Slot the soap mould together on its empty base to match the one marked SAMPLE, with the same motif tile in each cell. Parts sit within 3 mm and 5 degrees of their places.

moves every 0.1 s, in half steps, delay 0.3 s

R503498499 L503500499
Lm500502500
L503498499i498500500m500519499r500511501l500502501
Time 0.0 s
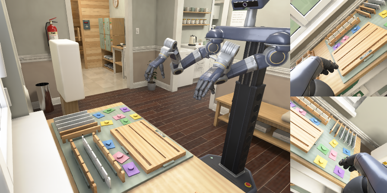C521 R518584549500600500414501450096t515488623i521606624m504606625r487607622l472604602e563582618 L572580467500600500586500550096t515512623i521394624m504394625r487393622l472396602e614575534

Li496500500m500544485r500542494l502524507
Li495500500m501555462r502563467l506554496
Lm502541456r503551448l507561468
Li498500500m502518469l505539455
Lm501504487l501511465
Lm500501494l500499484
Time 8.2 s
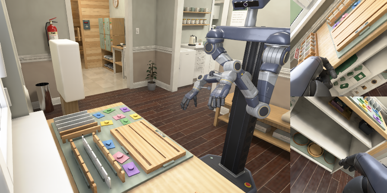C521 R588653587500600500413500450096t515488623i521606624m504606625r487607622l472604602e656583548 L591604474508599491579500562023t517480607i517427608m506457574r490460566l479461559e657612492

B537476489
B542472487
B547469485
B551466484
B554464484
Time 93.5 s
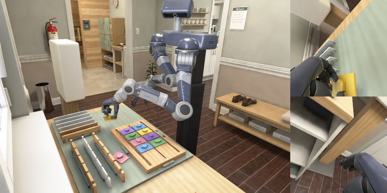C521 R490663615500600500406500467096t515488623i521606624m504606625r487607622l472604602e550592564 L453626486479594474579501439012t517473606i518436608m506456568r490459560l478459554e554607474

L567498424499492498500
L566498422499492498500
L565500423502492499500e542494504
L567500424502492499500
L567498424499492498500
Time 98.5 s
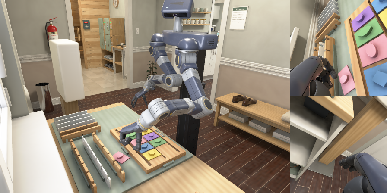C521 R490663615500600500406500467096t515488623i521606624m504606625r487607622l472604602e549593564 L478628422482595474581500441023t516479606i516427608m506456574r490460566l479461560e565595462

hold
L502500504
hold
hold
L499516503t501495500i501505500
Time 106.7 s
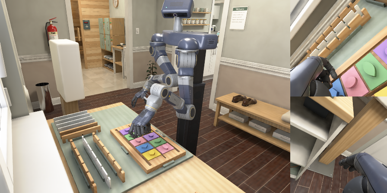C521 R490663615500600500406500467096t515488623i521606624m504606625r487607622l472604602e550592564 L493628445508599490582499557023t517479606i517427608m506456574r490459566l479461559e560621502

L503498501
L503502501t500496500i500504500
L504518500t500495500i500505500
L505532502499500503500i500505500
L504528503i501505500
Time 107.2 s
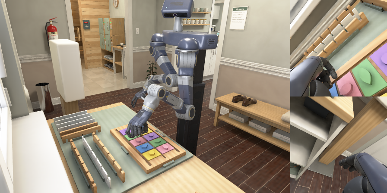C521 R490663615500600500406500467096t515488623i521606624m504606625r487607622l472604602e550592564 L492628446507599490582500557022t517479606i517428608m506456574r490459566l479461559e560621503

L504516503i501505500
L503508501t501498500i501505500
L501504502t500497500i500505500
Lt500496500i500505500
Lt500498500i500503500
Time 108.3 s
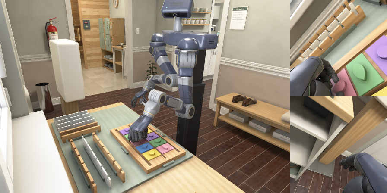C521 R490663615500600500406500467096t515488623i521606624m504606625r487607622l472604602e550592564 L492635446506599490582501557009t517472606i518438608m506456572r490459564l479461558e561623509

hold
L501496502
L503494501m500500499r500499499l500500499
L503494501
L502494499499502498500
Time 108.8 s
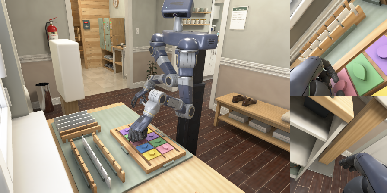C521 R490663615500600500406500467096t515488623i521606624m504606625r487607622l472604602e550592564 L492635446506599490582501557008t518470607i518438608m506456569r490459561l479460555e561623509

hold
L501498502500502500500
hold
hold
L501500502503502496500
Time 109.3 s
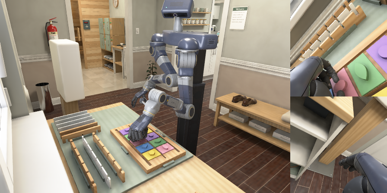C521 R490663615500600500406500467096t515488623i521606624m504606625r487607622l472604602e550592564 L492634445507599490583500556008t518470607i518438608m507456568r490459560l479460554e560622507

L500500500506506495500
L500500500
L501502502
hold
L502498504500500500500
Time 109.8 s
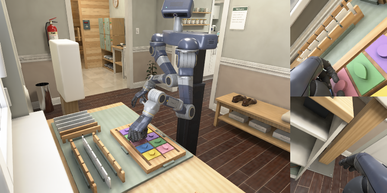C521 R490663615500600500406500467096t515488623i521606624m504606625r487607622l472604602e550592564 L492634445509599492584497553008t518470607i518438608m507456568r490459560l479460554e560622504

L501498502
hold
hold
hold
Lt499499499i500502499
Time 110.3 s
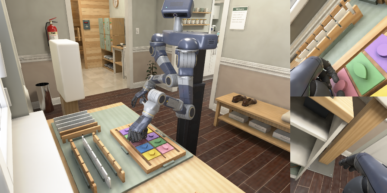C521 R490663615500600500406500467096t515488623i521606624m504606625r487607622l472604602e550592564 L492634445509599493585496553009t518470607i518438608m507456568r490459560l479460554e560622504

Lt500501500i500501500
Lt500502500i500499500
Lt500503501i500497500
Lt500504501i500496500
Lt499504500i499494500m500500502r500500502l500500501
Lt499502499m500500504r500501503l500500502
Lm500500505r500502503l500500503
Lt500499499i500500499r500501503l500500502
Lm500500502l500500502
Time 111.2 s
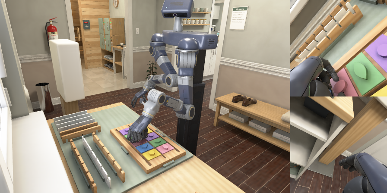C521 R490663615500600500406500467096t515488623i521606624m504606625r487607622l472604602e550592564 L492634445509599493585496553017t517476608i517432608m507456569r490459561l478460555e560622504

Lm500500501r500500502
Lm500500501r500500502
L501494502
L502490504l501501501
L502480504e504496480
L501466502
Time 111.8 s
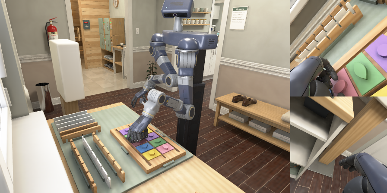C521 R490663615500600500406500467096t515488623i521606624m504606625r487607622l472604602e550592564 L492634445509599493585496553016t517475606i517431607m506456574r490460566l478460558e560622504

L503452501
L501444502
L501456502
L502478504
hold
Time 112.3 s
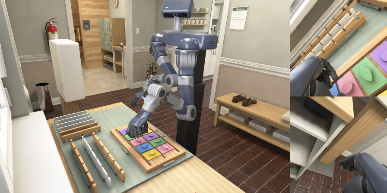C521 R490663615500600500406500467096t515488623i521606624m504606625r487607622l472604602e550592564 L492624445509599493585496553016t517475606i517431607m506456574r490460566l479461559e560620496

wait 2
Lt500501501i500499502m500500501
Lt501506509i500491511m499499512
Lt502519517i501477518m498486535
Lt499530515i504469513m499463546
Lt498530507i506477505m501443536
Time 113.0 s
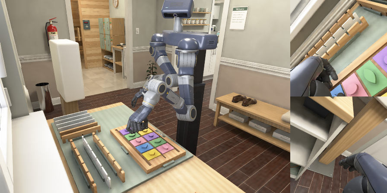C521 R490663615500600500406500467096t515488623i521606624m504606625r487607622l472604602e550592564 L492622445509599493585496553017t517475607i517430609m506456575r490460566l479461559e559619494

Li505490500m502452516
Lt498508499i503495499m501472502
Lm500489499
Lt499501500m500496500
hold
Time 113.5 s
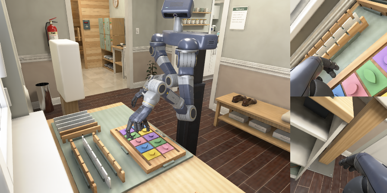C521 R490663615500600500406500467096t515488623i521606624m504606625r487607622l472604602e550592564 L492622445509599493585496553096t516511623i523397625m506400626r490460566l479461559e559619494

Li500499500
hold
L497490499t500492501i500513501m500509500
L491474496501500502500t500488501i500516501m500512500
L478468487t500488501i500513500m500512500
L458474474504498503500t500488500i500512500m500512500
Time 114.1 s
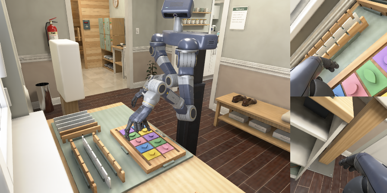C521 R490663615500600500406500467096t515488623i521606624m504606625r487607622l472604602e550592564 L492622445509599493585496553096t515512623i523394624m506394625r490460566l479461559e559619493

L439482463504498504500t500487500i500513500m500512500
L429490457504498507500t500488500i500513500m500512500
L425496452504498507500t500488500i500512500m500512500
L423500453504498507500t500489500i500512500m500512500
L426506454502498508500t500490500i500510500m500512500e464466464
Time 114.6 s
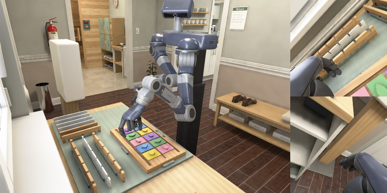C521 R490663615500600500406500467096t515488623i521606624m504606625r487607622l472604602e550592564 L481616438506600496584497554060t515492624i523419625m506414625r490460566l479461559e551611479

L432512458501498506500t500491500i500505500m500511500
L448520468501500506500t500492500i500502500m500505500
L469528482500500504500t500497500m500503500
L487524493i500501500
L497512499t500497499i500503499m500504499r500499498l500500499
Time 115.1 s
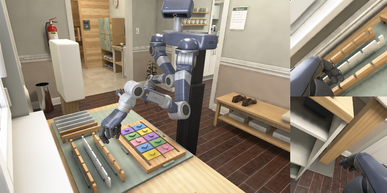C521 R490663615500600500406500467096t515488623i521606624m504606625r487607622l472604602e550593564 L460618425502600500583499555028t515476624i523434625m506432625r490460566l479461559e541602471

L501502502t500498500i501500500m500501500r500499500l500500501
Lt500496499i500501499m500502499r500500499l500501500
Lt500500501i500499500m500499500r500500501l500500501
L502512504t500496500i500503500m500504500
L504538503501500502500i500502501
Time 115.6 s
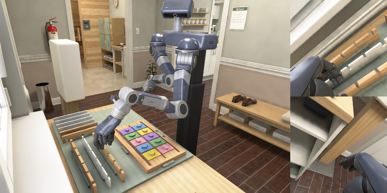C521 R490663615500600500406500467096t515488623i521606624m504606625r487607622l472604602e550593564 L457622423500600500583500555022t515472624i524435625m506435625r490460566l479461559e541603471

L504544503t500495500i500503501
L503528501t500496500i500504500m500504500
L501514502t500496500i500505500m500504500
Lt500496500i500506500m500504500
L502500504t500496500i500505500m500505500
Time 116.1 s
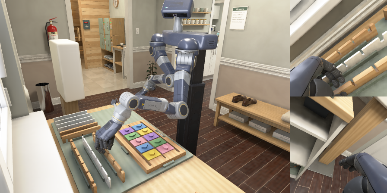C521 R490663615500600500406500467096t515488623i521606624m504606625r487607622l472604602e550593564 L457629423500600501583500555014t515467624i524438626m506439625r490460566l479461560e542606474

Lt500501500i500504500m500499500
Lt500495498i499502499m500501499r500500499l500500499
Lt501491497i499503498m500502498r500500497l500500497
Ll501500497
Li499504499m500504499r500500497
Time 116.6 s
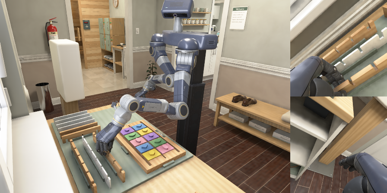C521 R490663615500600500406500467096t515488623i521606624m504606625r487607622l472604602e550593564 L457631423499600500583500555008t515466625i524443626m506442625r490460566l479461560e542606474

Lr500500497l501499498
Ll500500498
Lr500500497l500500498
Ll501501499
hold
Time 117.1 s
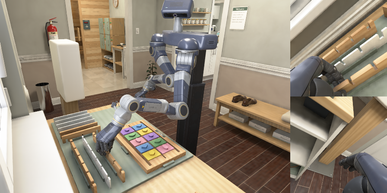C521 R490663615500600500406500467096t515488623i521606624m504606625r487607622l472604602e550593564 L457631423499600500583500555006t515464624i523443626m506443625r490460562l479460556e542606474

hold
Ll501501500
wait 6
L501484502
L502468504
L506452508
L518444513
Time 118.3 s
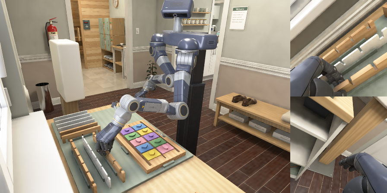C521 R490663615500600500406500467096t515488623i521606624m504606625r487607622l472604602e550593564 L457630423500600500583500555006t515464624i523443626m507443625r491460560l480462554e542606474

L538452526
L558468540497500499500e535520516
L574484550e546532530
L582494557499500498500e546538544
L583498559
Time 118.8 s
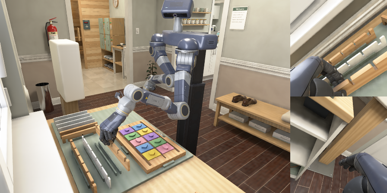C521 R490663615500600500406500467096t515488623i521606624m504606625r487607622l472604602e550592564 L465618428499600499583501555006t515464624i523443626m506443625r491460560l480462554e546607475

L585500558
L585500558498500496500
L586500560
L586500560
L585500558
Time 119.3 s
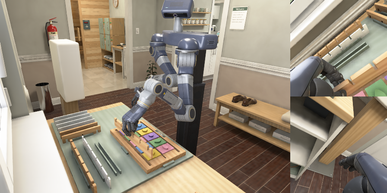C521 R490663615500600500406500467096t515488623i521606624m504606625r487607622l472604602e550593564 L488618443500600497583501556006t515464624i523443626m506443625r491460560l480462554e558618491

L582502557501500497500
L579506555
L562512543498502496500
L541514529
L521510516
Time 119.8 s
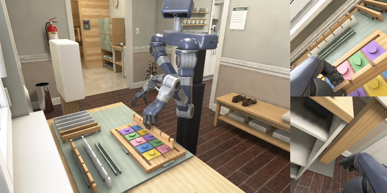C521 R490663615500600500406500467096t515488623i521606624m504606625r487607622l472604602e550592564 L511619459501600497583501556006t515464624i523443626m506443625r491460560l480462554e561624516

hold
hold
hold
L501506502499500503500
L503514501496502504500
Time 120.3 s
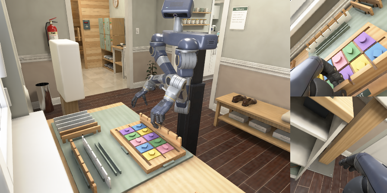C521 R490663615500600500406500467096t515488623i521606624m504606625r487607622l472604602e550592564 L516621462502600496583500555006t515464624i523443626m506443625r491460560l480462554e560623526

L504512503
L502506504
L500504500
L499504498
L499504503501500502500
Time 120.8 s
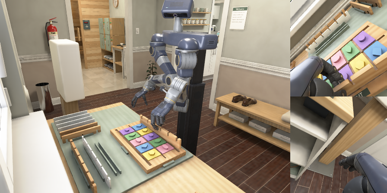C521 R490663616500600500406500467096t515488623i521606624m504606625r487607622l472604602e550592564 L517623462500600494584503554006t515464624i523443626m506443625r491460560l480462554e559623531

L500504504
L501504506
L499504507
L500504504501500502500
L503506501
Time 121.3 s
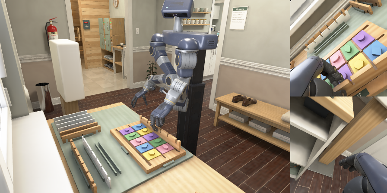C521 R490663615500600500406500467096t515488623i521606624m504606625r487607622l472604602e550592564 L516625463499600495584503555006t515464624i523443626m507443625r491460560l480462554e558623533

L502506499504500503500
L502504499504500503500
L502502499503500501500
L503502501503500501500
hold
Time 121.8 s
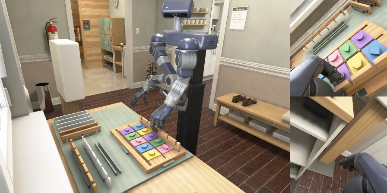C521 R490663615500600500406500467096t515488623i521606624m504606625r487607622l472604602e550592564 L516627463498600497584504555006t515464624i523443626m507443625r491460560l480462554e558622534

L503500501
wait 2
Lt500496499i500502499m500502499
Lt499500500i500501500m500501500
Lt500502500i500498500m500498500
L501500502t500503500i500497500m500497500
Lt500504500i500496500m500496500
Lt500506500i500492500m500493500r500500502l500500501
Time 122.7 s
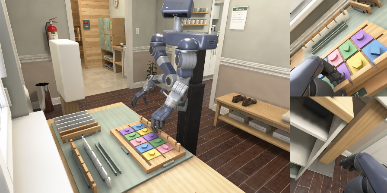C521 R490663615500600500406500467096t515488623i521606624m504606625r487607622l472604602e550592564 L516627462497600498584503555008t515466625i524442626m507442626r491460560l480462554e558623534

Lt500504500i500494500r500500503l499500503
Lr500500504
Lt500501500r499499503l500500503
Li500500499r500500502l500499503
Lr500500502l500500501
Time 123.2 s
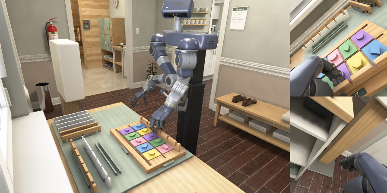C521 R490663615500600500406500467096t515488623i521606624m504606625r487607622l472604602e550592564 L516628462497600498584503555022t515471624i524434626m507435626r491460563l479462557e558622534

Lr500500502l500499501
L501496502
L501492502
L500480500
L499462498
L488454495
